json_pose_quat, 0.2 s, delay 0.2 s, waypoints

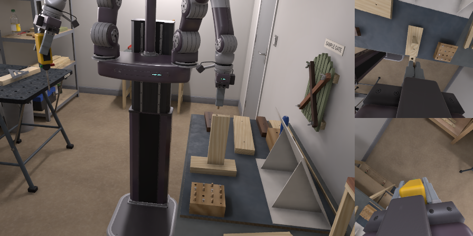R 391 -321 1323, 28 -26 -92, -68 -73 0, 46. L 336 350 1160, 0 1 -100, 100 1 0, 6. Base. Camera 1448 271 1572, -91 -7 -41, -10 99 6
{"right": {"position": [0.391, -0.321, 1.323], "rotation": [0.072, 0.913, -0.359, 0.182], "gripper": 0.046}, "left": {"position": [0.336, 0.350, 1.160], "rotation": [0.001, -0.702, -0.712, -0.004], "gripper": 0.006}, "base": [0.000, 0.000, 0.000]}

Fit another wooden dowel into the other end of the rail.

{"right": {"position": [0.390, -0.321, 1.324], "rotation": [0.073, 0.912, -0.359, 0.182], "gripper": 0.036}, "left": {"position": [0.333, 0.349, 1.142], "gripper": 0.000}, "base": [0.000, 0.000, -0.001]}
